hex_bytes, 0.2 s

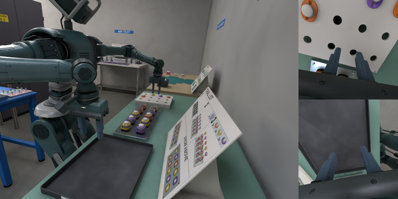R -170 283 467, 3 99 11, -97 0 24, 50. L 73 317 1147, -1 100 1, 99 1 -16, 32. Base. Camera 414, 2 31 95, 100 -7 0

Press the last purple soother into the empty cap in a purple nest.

8008008008008008008A8A958A38118027F07CDB54800800800
